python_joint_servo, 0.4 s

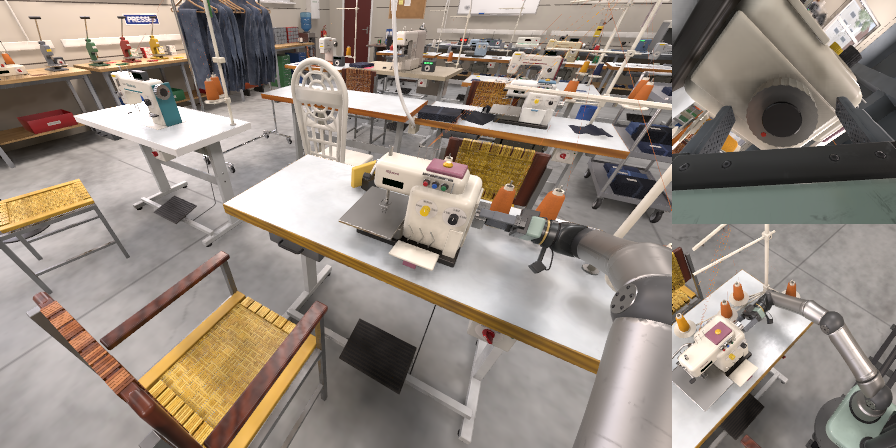R joints 8 54 6 64 82 91 -78, 701 167 885, -1 100 -3, -77 1 64, 110. Torso joints 280. Base. Camera 6 196 1305, 67 42 -61, 53 -85 0
arm.servo_j([0.141, 0.940, 0.112, 1.118, 1.428, 1.588, -1.357])
arm.gripper.move(0.110)
torso.move(0.280)
base.move(0.000, 0.000, 0.000)

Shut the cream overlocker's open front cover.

arm.servo_j([0.117, 0.842, 0.031, 1.244, 1.407, 1.574, -0.724])
torso.move(0.279)
